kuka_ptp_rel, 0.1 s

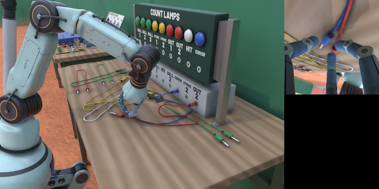R joints 41 12 94 24 86 112, 369 -197 38, -10 43 -90, -95 -32 -5, 29, tips 0 -34 147, 14 8 147, -15 9 147. Torso joints 18. Base. Camera 113 -923 473, 35 83 -43, 91 -41 -3

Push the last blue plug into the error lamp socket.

GRIP(27.2)
